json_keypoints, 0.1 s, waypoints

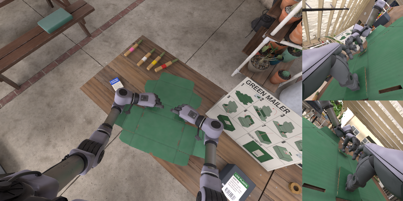R 475 -51 28, 26 51 -82, 18 81 56, 31, tips 15 14 109, 24 76 110, 5 44 74, -11 40 67, -27 38 59. L 480 61 28, 21 -53 -82, -11 82 -56, 30, tips 15 -15 109, 24 -76 109, 5 -44 75, -11 -40 67, -27 -38 59. Base. Camera 213 17 812, 35 11 -93, 31 -95 0
{"right": {"points": [444.0, -112.6, 126.5, 470.5, -71.3, 14.1, 479.5, -30.3, 42.8], "thumb": [14.9, 14.2, 108.8], "index": [23.6, 76.2, 109.6], "middle": [5.0, 43.9, 74.3], "ring": [-11.3, 40.0, 66.5], "little": [-27.1, 37.8, 59.3]}, "left": {"points": [454.2, 124.7, 126.5, 477.2, 81.2, 14.2, 482.7, 40.0, 42.5], "thumb": [15.0, -14.7, 108.9], "index": [23.6, -76.3, 109.1], "middle": [5.0, -43.7, 74.7], "ring": [-11.3, -40.2, 66.6], "little": [-27.0, -37.6, 59.4]}, "base": [0.0, 0.0, 0.000]}

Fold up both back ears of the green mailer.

{"right": {"points": [446.6, -108.2, 164.9, 469.2, -86.4, 46.4, 478.9, -41.7, 67.1], "thumb": [16.1, 16.4, 108.6], "index": [23.6, 75.9, 110.2], "middle": [5.0, 44.0, 74.3], "ring": [-11.1, 40.0, 66.3], "little": [-26.8, 37.8, 59.2]}, "left": {"points": [457.0, 119.9, 166.1, 476.5, 96.0, 47.6, 482.6, 51.5, 67.7], "thumb": [16.7, -16.8, 107.8], "ring": [-11.3, -39.4, 66.2], "little": [-27.1, -37.8, 60.0]}, "base": [0.2, -0.2, 0.000]}
